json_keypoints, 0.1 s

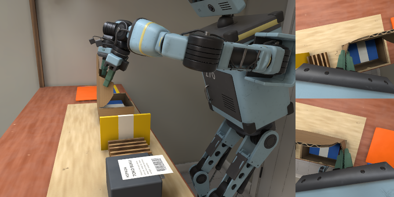R 616 -178 186, 25 10 -96, 43 -90 2, 2. L 616 45 186, 37 -16 -91, -42 -91 -1, 2. Base. Camera 680 895 385, -25 -92 -29, -97 26 3
{"right": {"points": [585.6, -189.9, 301.4, 610.8, -167.7, 185.7, 620.3, -187.5, 186.0]}, "left": {"points": [570.7, 64.7, 295.2, 610.9, 35.5, 185.4, 620.2, 55.5, 185.7]}, "base": [0.0, 0.0, 0.000]}

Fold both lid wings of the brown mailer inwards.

{"right": {"points": [571.4, -179.9, 297.3, 606.7, -162.8, 183.4, 611.7, -182.7, 183.9]}, "left": {"points": [556.6, 49.7, 291.1, 606.1, 28.9, 183.3, 610.9, 48.8, 183.5]}, "base": [0.0, 0.1, 0.000]}
